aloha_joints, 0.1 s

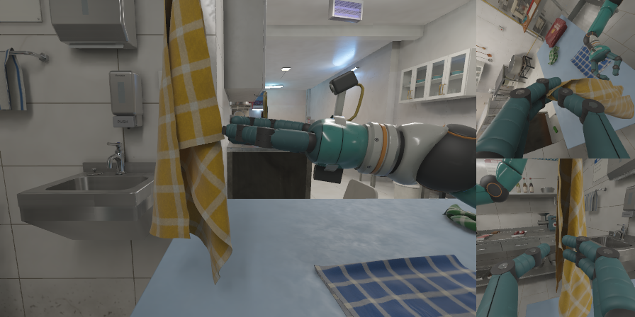R joints 41 35 -25 97 125 -40 24, 503 -1 1096, 21 97 12, 98 -22 0, 17, tips 0 -17 144, 12 17 146, -12 18 146. L joints 95 33 1 59 84 -104 0, 555 83 1368, 19 -84 -52, -57 34 -75, 0, tips 0 0 144, 12 0 146, -12 -6 148. Torso joints 488. Base. Head 0 9. Camera 201 0 1106, 99 0 -15, 0 -100 0
[1.663, 0.576, 0.017, 1.030, 1.470, -1.819, -0.008, 0.00, 0.000, 0.000, 0.144, 0.012, 0.000, 0.146, -0.012, -0.006, 0.148, 0.721, 0.619, -0.438, 1.694, 2.176, -0.691, 0.410, 0.14, 0.000, -0.017, 0.144, 0.012, 0.017, 0.146, -0.012, 0.018, 0.146, 0.488, 0.000, 0.000, 0.000, -0.002, 0.149]

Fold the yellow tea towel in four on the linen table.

[1.664, 0.576, 0.018, 1.027, 1.471, -1.820, -0.011, 0.00, 0.000, -0.023, 0.130, 0.012, 0.020, 0.135, -0.012, 0.016, 0.136, 0.721, 0.619, -0.438, 1.694, 2.176, -0.691, 0.410, 0.18, 0.000, -0.021, 0.146, 0.012, 0.019, 0.146, -0.012, 0.019, 0.146, 0.488, 0.000, 0.000, 0.000, -0.002, 0.149]
